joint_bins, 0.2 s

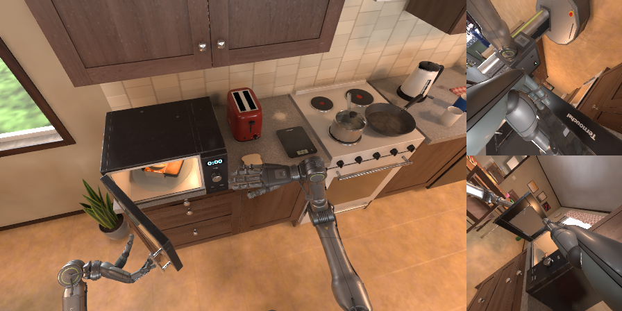R joints 88 25 91 83 -92 -15, 612 -8 1108, 32 49 -81, -2 86 52, 33, tips 66 124 88, 32 171 115, 5 179 126, -21 173 115, -47 144 104. L joints 34 85 86 -21 96 14, 513 447 970, 53 -85 -7, 78 46 42, 86, tips 18 36 133, 25 -69 150, 5 -67 149, -15 -69 145, -33 -105 130. Torso joints 349. Camera 118 207 1952, 62 -16 -77, -25 -97 0

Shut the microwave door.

126 130 130 129 129 129 70 128 128 128 128 128 128 128 124 132 128 128 128 128 128 128 129 131 130 129 124 130 181 128 128 128 128 131 128 128 131 128 128 131 128 128 128 128 128
